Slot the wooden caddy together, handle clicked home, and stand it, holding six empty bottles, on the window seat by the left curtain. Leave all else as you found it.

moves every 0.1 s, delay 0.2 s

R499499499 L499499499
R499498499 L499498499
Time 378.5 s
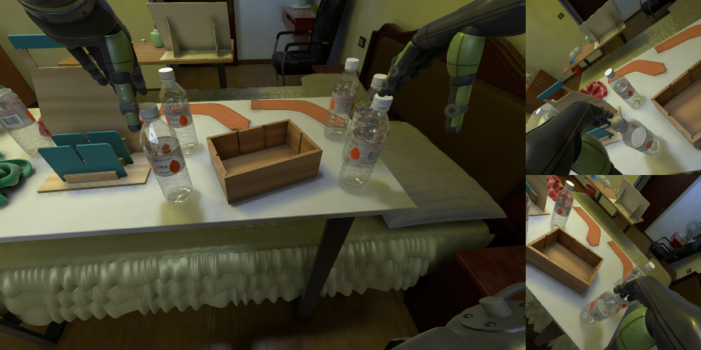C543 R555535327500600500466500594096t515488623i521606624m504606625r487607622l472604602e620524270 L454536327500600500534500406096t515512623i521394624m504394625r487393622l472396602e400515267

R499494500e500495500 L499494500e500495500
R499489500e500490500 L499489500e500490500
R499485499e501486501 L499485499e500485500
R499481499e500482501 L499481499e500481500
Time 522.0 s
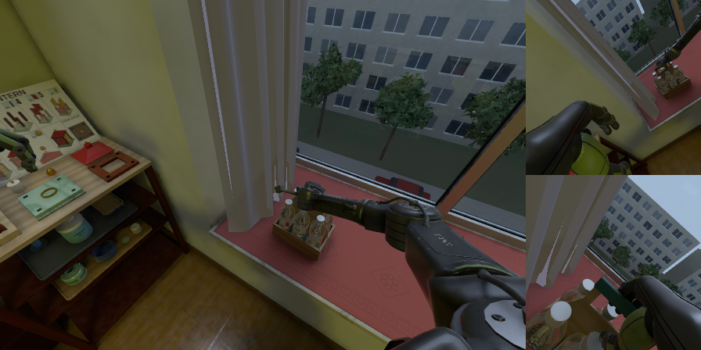C543 R545673400509597521538477590036t514522624i521575625m503572625r488572622l472576610e575595314 L394563317507599511448513416049t515485624i524421626m506421625r490460566l478461559e368546224

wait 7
R501497499
R501487499
R500475499
R501465498
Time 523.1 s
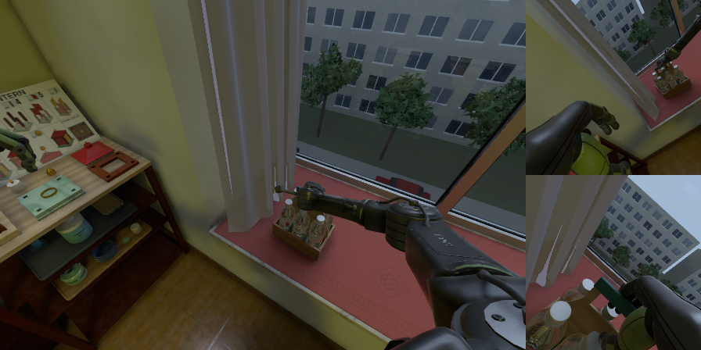C543 R545672400509597521538477590036t514521624i521573626m504572625r488573622l472575609e576595314 L394563317507599511448513416049t515485624i524421626m506421625r490460566l478461559e368546224

R502461496
R504459489
R507459481e527479496
R511461473
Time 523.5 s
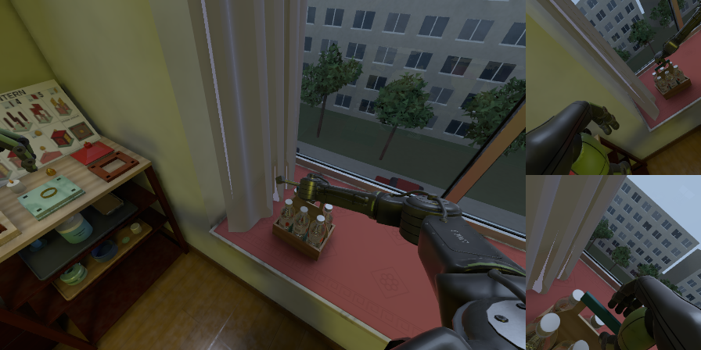C543 R545657399509597521538477590036t515521624i521573626m504572625r488573622l472575609e585588314 L394563317507599511448513416049t515485624i524421626m506421625r490460566l478461559e368546224

R512466469
R510475472
R507483480
R504491489
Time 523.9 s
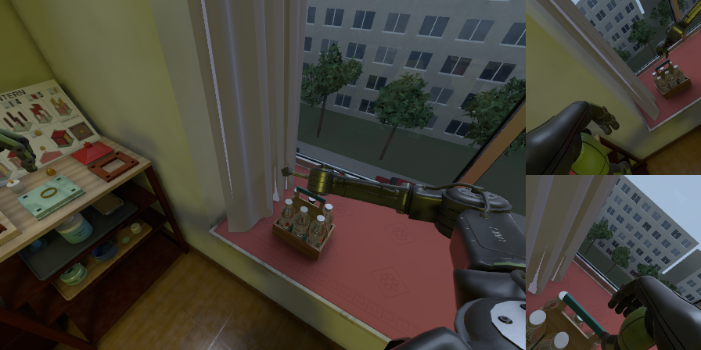C543 R549641387509597521538477590036t515521624i521573626m504572625r488573622l472575609e597580310 L394563317507599511448513416049t515485624i524421626m506421625r490460566l478461559e368546224

hold
hold
hold
hold
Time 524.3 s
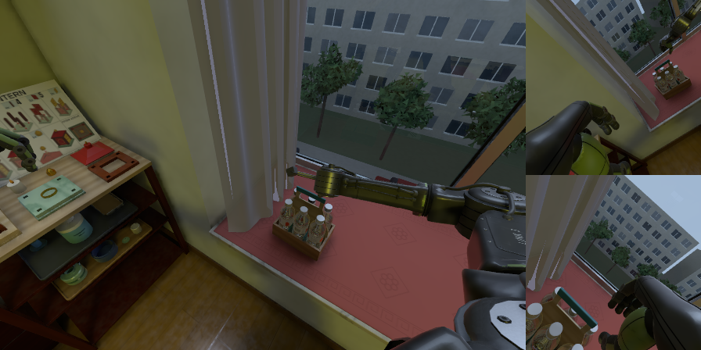C543 R551638384509597521538477590036t515521624i521573626m504572625r488573622l472575609e599579308 L394563318507599511448513416049t515485624i524421626m506421625r490460566l478461559e368546224

hold
hold
R501498500
hold
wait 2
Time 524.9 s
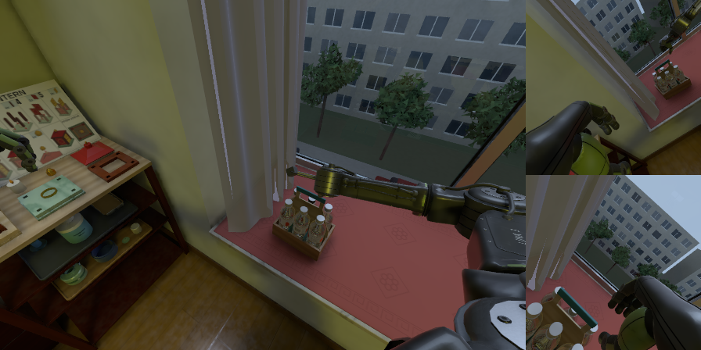C543 R551638384509597521538477590036t515521624i521573626m504572625r488573622l472575609e599579308 L394563318507599511448513416049t515485624i524421626m506421625r490460566l478461559e368546224

hold
hold
hold
hold
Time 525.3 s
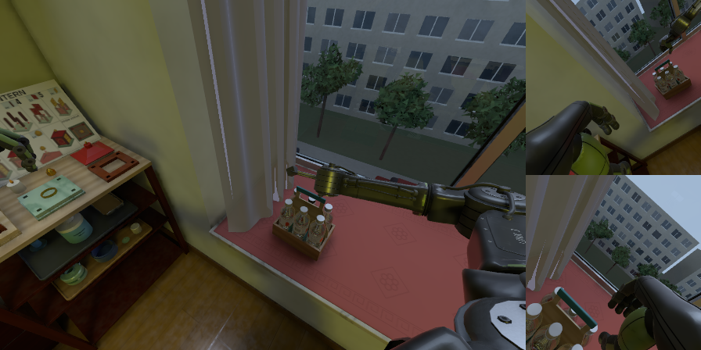C543 R551638384509597521538477590036t515521624i521573626m504572625r488573622l472575609e599579308 L394563318507599511448513416049t515485624i524421626m506421625r490460566l478461559e368546224

hold
hold
hold
